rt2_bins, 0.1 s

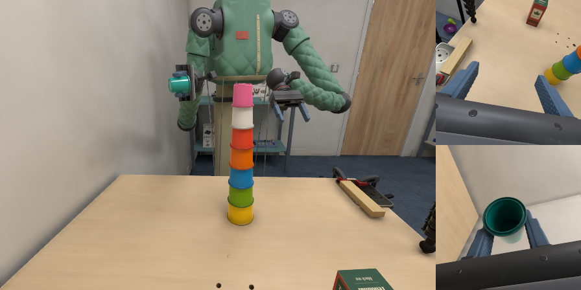R 691 -424 391, 95 -31 1, -1 -1 100, 42. L 669 -30 261, 79 -7 -61, -9 -100 0, 86. Camera 1275 -456 426, -91 22 -35, 24 97 -2

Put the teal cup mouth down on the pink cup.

0 134 135 136 103 129 123 162 128 128 128 128 128 128 55
